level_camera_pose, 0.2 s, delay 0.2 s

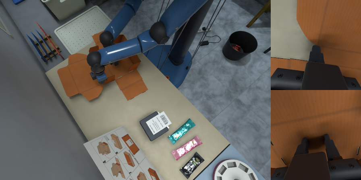R -183 843 503, 0 100 0, -48 0 88, 44. L -243 789 333, -13 99 -7, -48 0 88, 0. Base. Camera 1617, -5 94 33, 100 5 0
R454711376500600500452500588044 L439697333487599493452500588000 B500500500

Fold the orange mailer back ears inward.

R454713376500600500452500588044 L450691340478597488452500587000
